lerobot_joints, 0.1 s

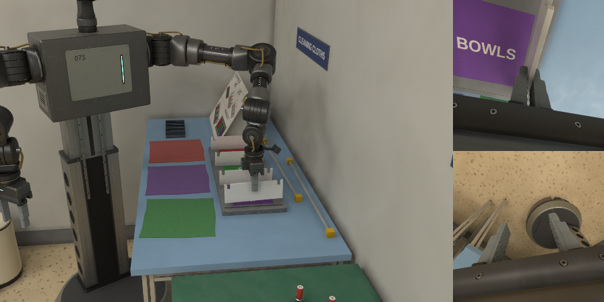R joints 103 56 -125 127 -67 -7 36, 391 -370 974, 0 0 -100, -86 -51 1, 60. L joints 89 47 -120 96 -60 -6 21, 497 385 895, 1 3 -100, 89 -46 0, 5. Torso joints 834. Base. Camera 1581 -491 1662, -75 52 -41, 57 82 1
{"right_j1.pos": 103.4, "right_j2.pos": 56.4, "right_j3.pos": -124.9, "right_j4.pos": 126.6, "right_j5.pos": -66.7, "right_j6.pos": -7.5, "right_j7.pos": 35.8, "right_grip.pos": 54, "left_j1.pos": 89.0, "left_j2.pos": 46.9, "left_j3.pos": -119.6, "left_j4.pos": 96.4, "left_j5.pos": -60.5, "left_j6.pos": -5.6, "left_j7.pos": 21.4, "left_grip.pos": 5, "t1.pos": 834.0, "forward.pos": 0.0, "left.pos": 0.0, "turn_left.pos": 0.0}

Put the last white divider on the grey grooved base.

{"right_j1.pos": 103.2, "right_j2.pos": 56.5, "right_j3.pos": -125.0, "right_j4.pos": 126.4, "right_j5.pos": -66.4, "right_j6.pos": -7.7, "right_j7.pos": 35.5, "right_grip.pos": 54, "left_j1.pos": 88.7, "left_j2.pos": 46.8, "left_j3.pos": -119.6, "left_j4.pos": 95.8, "left_j5.pos": -60.1, "left_j6.pos": -5.9, "left_j7.pos": 20.9, "left_grip.pos": 0, "t1.pos": 835.2, "forward.pos": 0.0, "left.pos": 0.0, "turn_left.pos": 0.0}
